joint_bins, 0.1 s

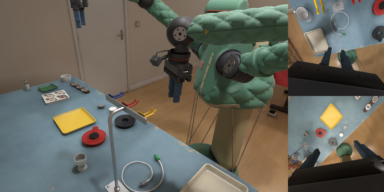R joints 130 4 -114 55 -47 98 -135, 873 87 554, 0 0 -100, 0 -100 0, 110. L joints 18 121 -9 122 119 -81 32, 512 552 360, 4 1 -100, 15 -99 0, 29. Torso joints 591. Camera 677 1093 643, -10 -89 -45, -99 12 -1

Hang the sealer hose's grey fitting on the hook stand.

128 128 128 127 128 128 128 255 125 127 123 133 121 136 137 68 127
